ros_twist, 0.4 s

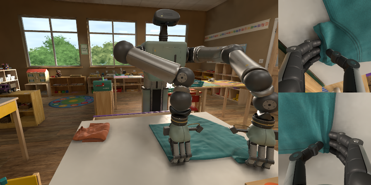R 608 -130 796, -2 0 -100, 100 1 -2, 13, tips 0 -12 140, 23 18 145, 0 18 145, -23 18 145. L 682 154 796, -2 2 -100, -85 53 3, 13, tips 0 12 140, 23 -18 145, 0 -19 145, -23 -18 145. Base. Camera 1040 -358 1167, -96 18 -23, 18 98 0

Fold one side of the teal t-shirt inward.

right_twist: {linear: {x: -0.016, y: 0.000, z: -0.003}, angular: {x: 0.00, y: 0.00, z: 0.00}}
right_gripper: {position: 0.000}
right_thumb: {thumb_x: 0.000, thumb_y: 0.008, thumb_z: -0.001}
right_index: {index_x: 0.000, index_y: -0.013, index_z: -0.003}
right_middle: {middle_x: 0.000, middle_y: -0.011, middle_z: -0.002}
right_ring: {ring_x: 0.000, ring_y: -0.013, ring_z: -0.003}
left_twist: {linear: {x: -0.012, y: 0.008, z: -0.003}, angular: {x: 0.00, y: 0.00, z: 0.00}}
left_gripper: {position: 0.000}
left_thumb: {thumb_x: 0.000, thumb_y: -0.012, thumb_z: -0.002}
left_index: {index_x: 0.000, index_y: 0.009, index_z: -0.002}
left_middle: {middle_x: 0.000, middle_y: 0.012, middle_z: -0.003}
left_ring: {ring_x: 0.000, ring_y: 0.010, ring_z: -0.002}
cmd_vel: {linear: {x: 0.000, y: 0.000}, angular: {z: 0.000}}
